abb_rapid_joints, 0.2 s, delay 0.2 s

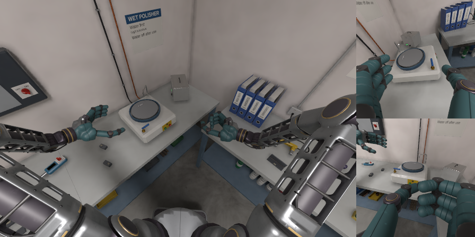R joints 26 38 -3 117 85 62 -78, 698 -140 1166, 51 83 -22, 86 -51 7, 0, tips 0 -1 232, 37 17 173, 0 19 174, -37 17 173. L joints 55 24 3 112 75 58 -74, 655 494 1206, 78 -51 -37, -61 -75 -26, 167, tips 0 102 233, 37 -94 235, 0 -94 235, -37 -94 235. Torso joints 227. Camera 55 6 1928, 66 4 -75, 6 -100 0
T_ROB_R: MoveAbsJ [25.7,38.4,-2.9,117.2,84.6,61.8,-78.3], vmax, fine, tool0;
T_ROB_R: g_MoveTo 0.0;
T_ROB_R: Set_thumb [0.0,-1.0,231.8];
T_ROB_R: Set_index [36.8,17.3,173.2];
T_ROB_R: Set_middle [0.0,18.8,173.6];
T_ROB_R: Set_ring [-36.8,17.3,173.2];
T_ROB_L: MoveAbsJ [55.2,24.3,3.3,111.7,74.6,58.4,-74.1], vmax, fine, tool0;
T_ROB_L: g_MoveTo 167.3;
T_ROB_L: Set_thumb [0.0,102.0,232.5];
T_ROB_L: Set_index [36.8,-93.6,234.8];
T_ROB_L: Set_middle [0.0,-93.6,234.8];
T_ROB_L: Set_ring [-36.8,-93.6,234.8];
Set_torso [227.3];

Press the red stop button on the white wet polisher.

T_ROB_R: MoveAbsJ [19.2,41.7,-2.3,115.7,88.4,49.8,-84.9], vmax, fine, tool0;
T_ROB_R: Set_thumb [0.0,-0.1,231.7];
T_ROB_R: Set_index [36.9,17.5,173.1];
T_ROB_R: Set_middle [0.0,18.6,173.4];
T_ROB_R: Set_ring [-36.9,17.5,173.1];
T_ROB_L: MoveAbsJ [43.7,15.7,4.6,121.7,77.0,32.0,-70.2], vmax, fine, tool0;
T_ROB_L: g_MoveTo 138.8;
T_ROB_L: Set_thumb [0.0,88.9,231.7];
T_ROB_L: Set_index [36.9,-75.4,234.8];
T_ROB_L: Set_middle [0.0,-75.4,234.8];
T_ROB_L: Set_ring [-36.9,-75.4,234.8];
